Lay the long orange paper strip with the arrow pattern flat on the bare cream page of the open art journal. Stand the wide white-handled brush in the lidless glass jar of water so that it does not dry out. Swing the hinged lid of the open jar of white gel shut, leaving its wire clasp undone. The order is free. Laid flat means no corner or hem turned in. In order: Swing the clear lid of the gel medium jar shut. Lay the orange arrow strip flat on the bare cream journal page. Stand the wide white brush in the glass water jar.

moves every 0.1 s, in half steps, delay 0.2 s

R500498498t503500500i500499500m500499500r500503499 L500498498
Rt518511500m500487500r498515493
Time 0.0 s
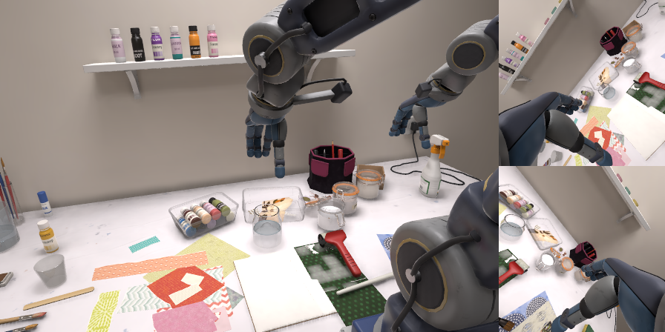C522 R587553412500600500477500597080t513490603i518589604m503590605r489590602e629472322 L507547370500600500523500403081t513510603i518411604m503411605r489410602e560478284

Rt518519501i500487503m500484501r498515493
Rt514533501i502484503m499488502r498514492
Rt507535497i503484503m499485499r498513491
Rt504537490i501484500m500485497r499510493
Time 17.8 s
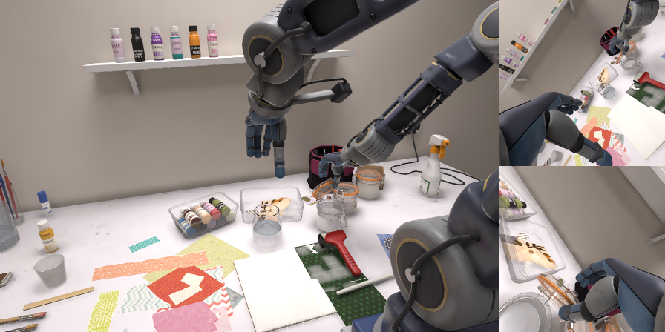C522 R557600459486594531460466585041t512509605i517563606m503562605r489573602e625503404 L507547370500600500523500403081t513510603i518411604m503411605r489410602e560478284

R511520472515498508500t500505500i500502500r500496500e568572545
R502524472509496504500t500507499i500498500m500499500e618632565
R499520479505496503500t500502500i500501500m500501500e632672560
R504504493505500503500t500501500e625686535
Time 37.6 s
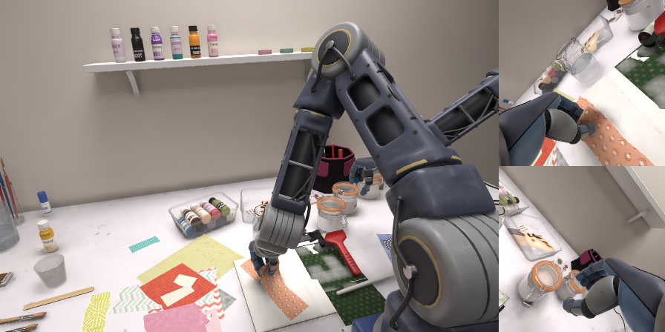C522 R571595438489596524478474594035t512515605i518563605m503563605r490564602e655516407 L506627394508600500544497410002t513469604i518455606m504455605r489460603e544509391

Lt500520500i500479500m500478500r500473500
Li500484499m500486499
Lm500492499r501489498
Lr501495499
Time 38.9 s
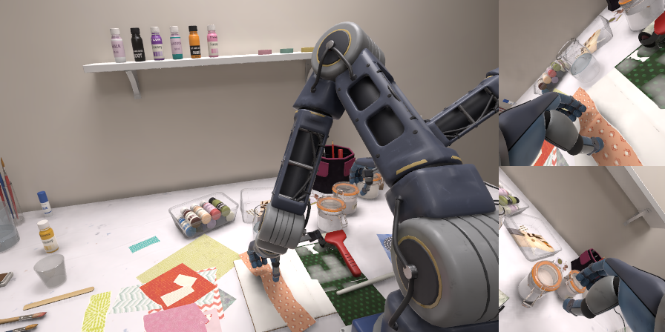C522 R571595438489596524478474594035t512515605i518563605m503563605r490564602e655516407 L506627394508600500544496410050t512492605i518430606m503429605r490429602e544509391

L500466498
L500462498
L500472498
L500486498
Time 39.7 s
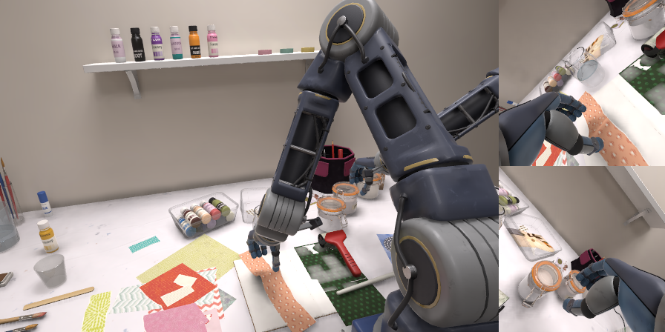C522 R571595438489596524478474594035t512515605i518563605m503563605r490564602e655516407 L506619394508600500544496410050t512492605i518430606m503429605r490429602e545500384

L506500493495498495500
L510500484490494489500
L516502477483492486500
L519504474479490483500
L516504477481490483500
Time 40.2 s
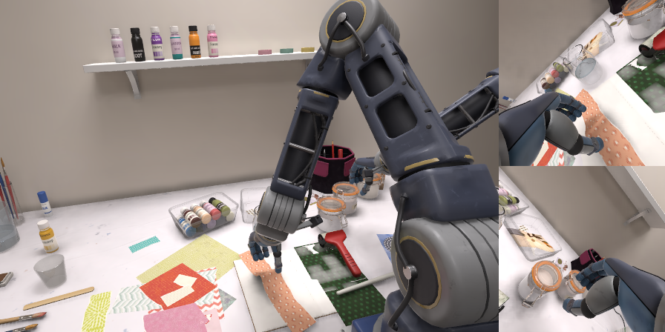C522 R571595438489596524478474594035t512515605i518563605m503563605r490564602e655516407 L509620390517598491547484413050t512492605i518430606m503429605r490429602e545498382

L511506480485494486500
L507512487492496492500
L503516495497498497500
L502518499
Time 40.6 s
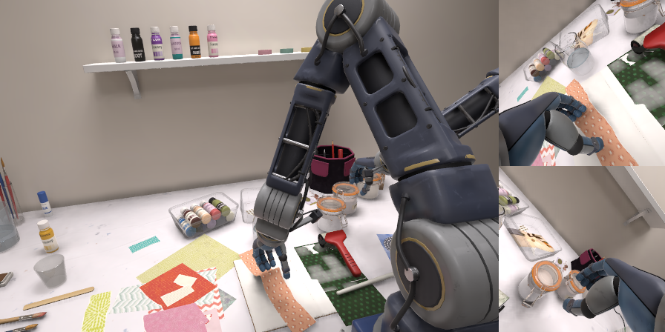C522 R571595438489596524478474594035t512515605i518563605m503563605r490564602e655516407 L511622387525595484550473418050t512492605i518430606m503429605r490429602e542496380

L500520498
L500518498
L500516498
L500514498
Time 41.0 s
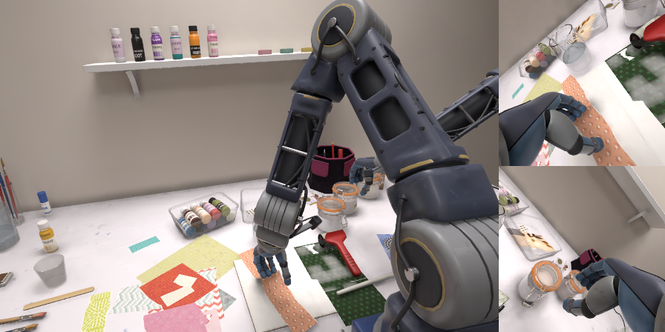C522 R571595438489596524478474594035t512515605i518563605m503563605r490564602e655516407 L512626387525595483550472418050t512492605i518430606m503429605r490429602e542501384

L500514498
L500512498
L500512498
hold
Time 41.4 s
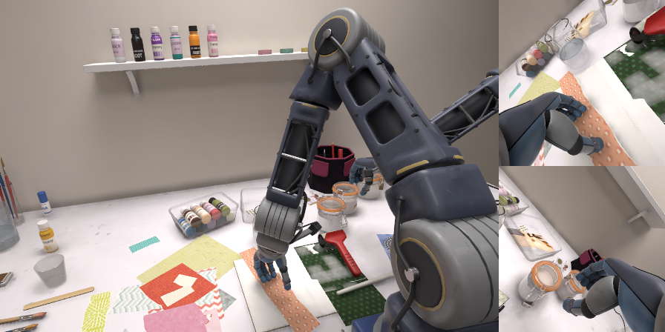C522 R571595438489596524478474594035t512515605i518563605m503563605r490564602e655516407 L512629387525595483549472418050t512492605i518430606m503429605r490429602e541505387

hold
hold
L500500498
Rt500499500i500502500m500499500
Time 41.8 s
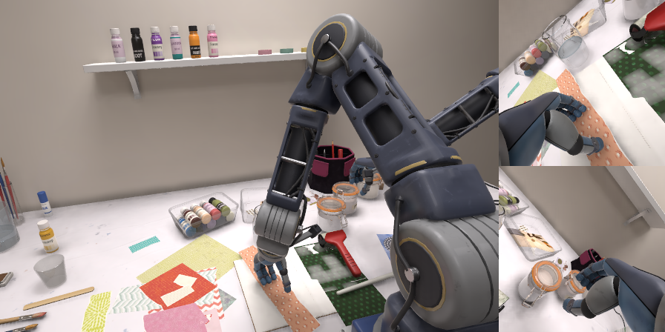C522 R571595438489596524478474594035t512515605i518563605m503563605r490564602e655516407 L512630387525595483550472418050t512492605i518430606m503429605r490429602e541506388

Rt500492501i499509501m500488493r500492497
Rt500483501i497518501m501479480r501480486
Rt501478499i496521499m502476467r502470466
Rt500482497i496515497m501487468r502479461
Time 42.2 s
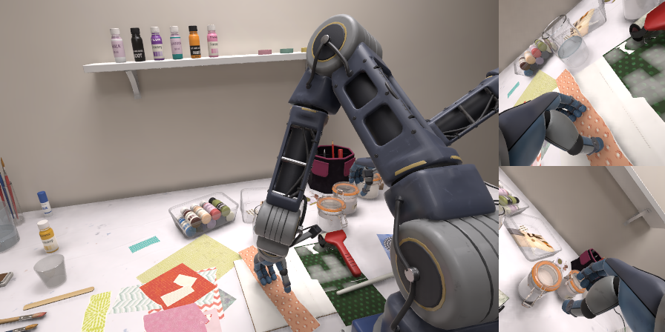C522 R571595438489596524478474594046t512503606i516578607m504546591r490548593e655516407 L512630387525595483550472418050t512492605i518430606m503429605r490429602e541506388

Rm501495479r501492470
Rm500499493r500501488
Rm500500496r500501495
Rt500499500m500500498r500500498 Lm500500501
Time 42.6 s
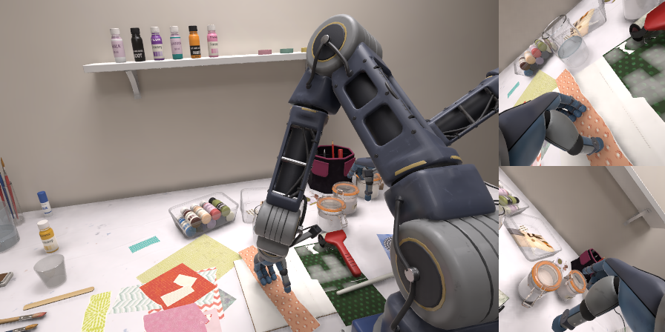C522 R571595438489596524478474594060t512490603i513588604m505536564r491534557e655516407 L512630387525595483550472418050t512492605i518430606m503429605r490429602e541506388

Rt501507500i500492500 L500494498
Rt501513497i500488496 L500484498
Rt500516490i500488492 L500476498e497472477
Rt500513487i501489487 L500474500
Rt500511490i501490491 L500472500m500500499
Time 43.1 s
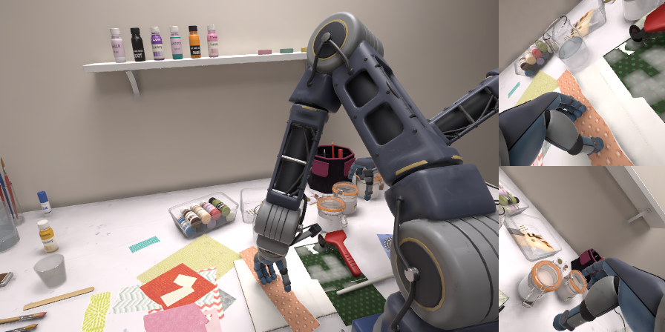C522 R571595438489596524478474594045t513500602i513577602m505537563r491534556e655516407 L512628387525595483549472418050t512492605i518430606m503429606r490429602e541503386

Rt501511495i501490495 L498468501
Rt501510499i501490499 L495462505
Rt500505499i500498499 L494458507
Rt500507498i501493497m500500498r500500498 L497464505
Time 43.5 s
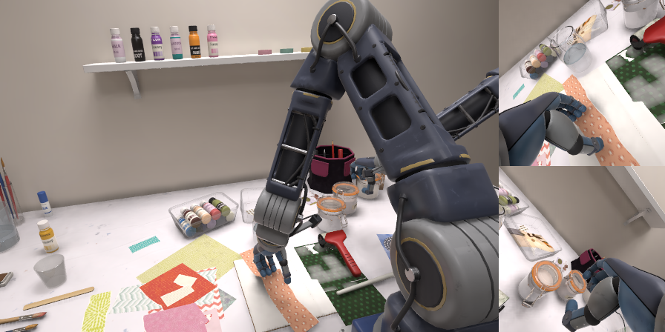C522 R571595438489596524478474594023t514515591i514564592m505537563r491534556e655516407 L511622387525595483550472418050t512492605i518430606m503429605r490429602e542496379

Rt500504500i500495500m500500499r500500499 L498482501
Rt500500499i501494499
Rt500497501i500499502m500500501r500500501
Rt500499500i500498500
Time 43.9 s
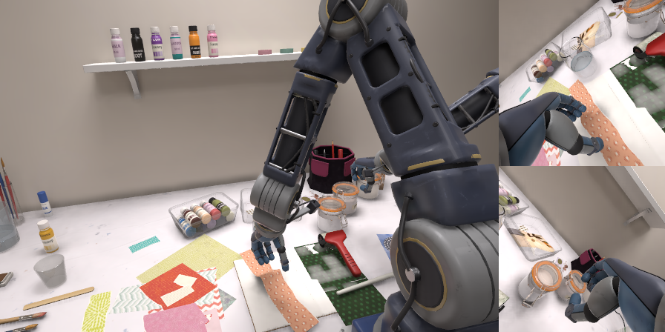C522 R571595438489596524478474594012t514522590i514557591m505537561r491534555e655516407 L510616388525595483549472418050t512492605i518430606m503429605r490429602e542491374

Rt501509498i501491497m500500498r500500499
Rt500501500i500498500m501500500r501500500
Rt500501501i499503501m500500501r500500501 L502498500
Rr500500501
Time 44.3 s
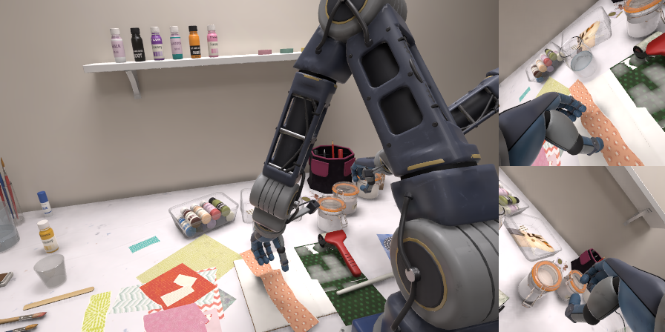C522 R571595438489596524478474594006t514525589i515551590m505536561r492534555e655516407 L510616388525595483550472418050t512492605i518430606m503429605r490429602e542491374

hold
L500500498
hold
L500500498
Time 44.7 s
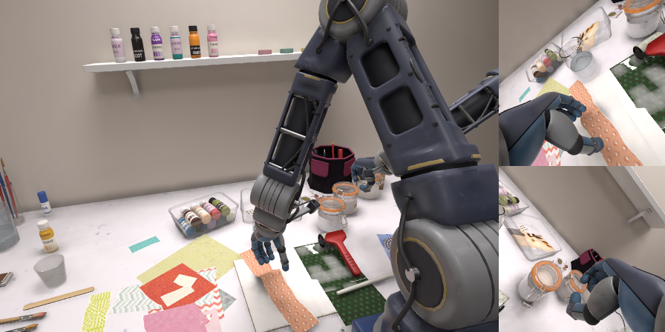C522 R571595438489596524478474594011t514523591i514556591m505536562r492534556e655516407 L511616389525595483550472418050t512492605i518430606m503429605r490429602e543491374

L500514500
L501532502
L501538504
L501536504
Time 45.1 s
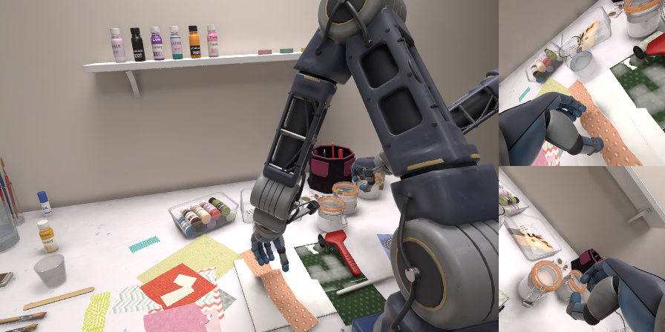C522 R571595438489596524478474594011t514523591i514556591m505536562r492534556e655516407 L511620389526595483550472418050t512492605i518430606m503429605r490429602e542495379

L500528502
L500520500
L500516498
L500516498
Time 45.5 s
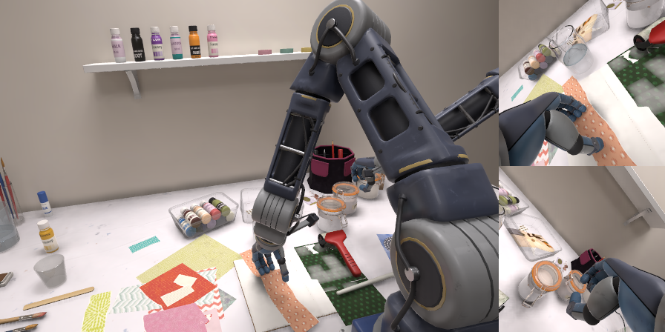C522 R571595438489596524478474594011t514523591i514556591m505536562r492534556e655516407 L511626390525595483549472418050t512492605i518430606m503429605r490429602e541502385

L500516500
L500516500
L500510500
L500500498
